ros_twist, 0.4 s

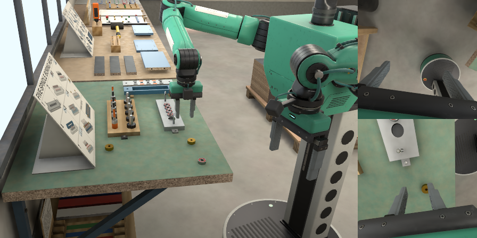R 490 -131 100, -1 -1 -100, -97 24 0, 41. L 508 431 257, 0 0 -100, 0 -100 0, 110. Base. Camera 1014 911 675, -39 -80 -46, -91 42 4

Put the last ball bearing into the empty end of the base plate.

right_twist: {linear: {x: 0.019, y: 0.229, z: -0.032}, angular: {x: 0.00, y: 0.00, z: 0.00}}
right_gripper: {position: 0.041}
left_twist: {linear: {x: -0.001, y: 0.001, z: 0.000}, angular: {x: 0.00, y: 0.00, z: 0.00}}
left_gripper: {position: 0.110}
cmd_vel: {linear: {x: 0.000, y: 0.000}, angular: {z: 0.000}}
